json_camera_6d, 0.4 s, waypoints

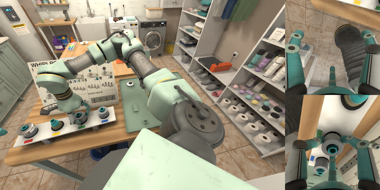R -309 108 550, 0 71 71, -18 -70 70, 44, tips 0 -31 146, 26 15 146, -25 15 146. L -439 153 261, 0 71 71, 51 -61 61, 142, tips 0 82 147, 71 -41 147, -71 -41 147. Base. Head -59 45. Camera 556, 0 -71 -71
{"right": {"position": [-0.309, 0.108, 0.550], "rotation": [-0.983, 0.127, -0.129, -0.181, -0.695, 0.695], "gripper": 0.044, "thumb": [0.000, -0.031, 0.146], "index": [0.026, 0.015, 0.146], "middle": [-0.025, 0.015, 0.146]}, "left": {"position": [-0.439, 0.153, 0.261], "rotation": [-0.860, -0.363, 0.359, 0.511, -0.607, 0.608], "gripper": 0.142, "thumb": [0.000, 0.082, 0.147], "index": [0.071, -0.041, 0.147], "middle": [-0.071, -0.041, 0.147]}, "base": [0.000, 0.000, 0.000], "head": [-1.034, 0.785]}

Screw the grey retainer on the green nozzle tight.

{"right": {"position": [-0.310, 0.107, 0.550], "rotation": [-0.681, -0.523, 0.513, 0.732, -0.479, 0.484], "gripper": 0.029, "thumb": [0.000, -0.016, 0.141], "index": [0.008, 0.004, 0.138], "middle": [-0.009, 0.004, 0.139]}, "left": {"position": [-0.439, 0.154, 0.261], "rotation": [-0.860, -0.363, 0.359, 0.511, -0.606, 0.609], "gripper": 0.142, "thumb": [0.000, 0.082, 0.147], "index": [0.071, -0.041, 0.147], "middle": [-0.071, -0.041, 0.147]}, "base": [0.000, 0.000, 0.000], "head": [-1.033, 0.785]}
